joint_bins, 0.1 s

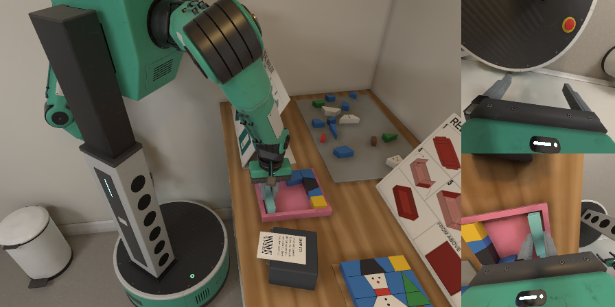R joints 68 135 -136 130 -127 35 148, 7 -531 910, -1 0 -100, -63 78 1, 23. L joints -27 15 -26 67 1 -37 69, 84 241 467, -1 0 -100, -64 76 0, 110. Torso joints 781. Base. Camera -564 -813 1593, 63 45 -63, 55 -83 -5

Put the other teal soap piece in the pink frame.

130 128 125 127 126 128 129 38 128 128 128 128 128 128 128 255 128 128 128 128
